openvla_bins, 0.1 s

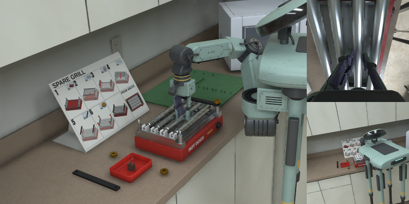R 119 49 1744, 7 91 41, 81 19 -55, 24. Base. Camera 894, -7 -90 -42

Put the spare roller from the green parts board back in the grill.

128 128 129 128 128 128 0 128 128 128
